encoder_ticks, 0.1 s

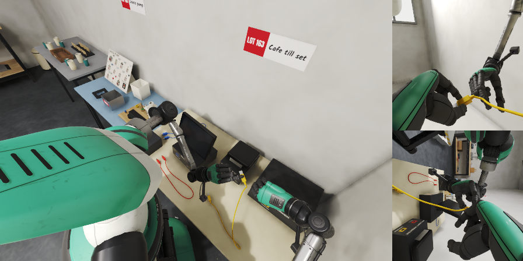R joints 60 25 -40 81 112 -88 -117, 491 2 331, 30 69 -66, -86 49 12, 15, tips 15 25 124, 15 68 125, 6 44 75, -10 40 66, -22 39 60. L joints 75 54 -117 122 -97 -78 102, 424 56 354, 93 -27 25, 35 45 -82, 2, tips 17 -34 124, 16 -57 125, 7 -45 63, -10 -43 56, -22 -42 51. Torso joints 356. Base. Camera 163 -207 963, 19 65 -74, 96 -26 2
2732,2334,1590,2968,3318,1045,713,15,15,25,124,15,68,125,6,44,75,-10,40,66,-22,39,60,2898,2664,722,3435,939,1158,3213,2,17,-34,124,16,-57,125,7,-45,63,-10,-43,56,-22,-42,51,356,0,0,2048

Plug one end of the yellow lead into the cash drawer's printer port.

2637,2342,1633,3034,3360,1051,546,16,15,26,125,14,68,125,6,44,75,-10,41,66,-21,38,60,2926,2717,697,3448,983,1241,3358,0,18,-44,121,17,-48,122,6,-44,63,-11,-42,56,-21,-41,52,356,0,0,2048
